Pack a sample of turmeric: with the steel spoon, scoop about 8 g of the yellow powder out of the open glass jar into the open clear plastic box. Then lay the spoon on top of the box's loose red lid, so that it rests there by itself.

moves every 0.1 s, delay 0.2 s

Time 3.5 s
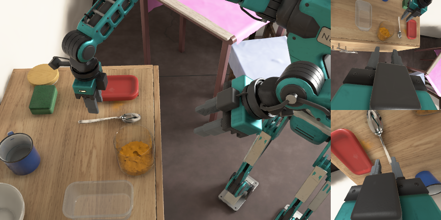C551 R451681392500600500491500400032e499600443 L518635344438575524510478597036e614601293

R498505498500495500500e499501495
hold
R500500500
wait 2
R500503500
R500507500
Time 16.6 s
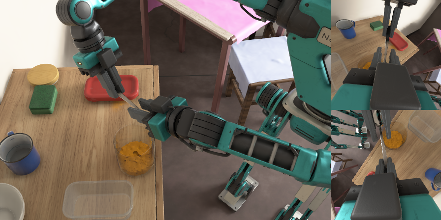C551 R471652379532591474435501424012e501598450 L483653369432542559565499576026e591636316

R501498503501504500500 L523489486500498499500e518491473
R502496506502507501500 L530486486499496499540
R502494509504511502500 L537486489498492498540
R504492511505514502500 L543487493499490497540e531470468
R505492511506515502500e503498509 L546488496499488497540e530481474
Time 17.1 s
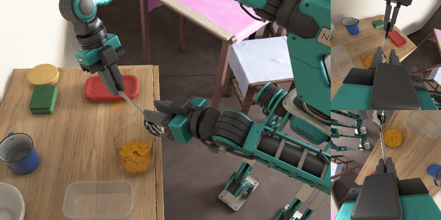C551 R471651381529592473428502430012e502598453 L494648363429544555561500579026e599631304

R506492510506515503500e506498514 L546488497498487497540e527489480
R507491509506515503500e506497514 L546486498498486496540
R507490508506516502500 L546486498499486496540
R507492507507516502500 L544488497499487497500
R508493505507516503500 L536490497499490497500
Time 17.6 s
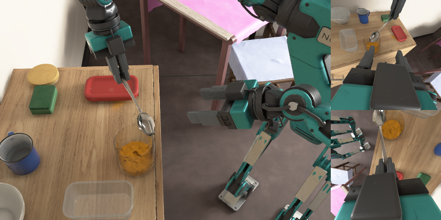C551 R475646387517596477411505454012e505597461 L520640360421550535540500592067e615620290

R509494503506516503500 L526493498499493498500
R508496501506516502500 L515496499499495499500
R508499500506516502500 L506499499
R509501498506515502500
R508501497505515502500
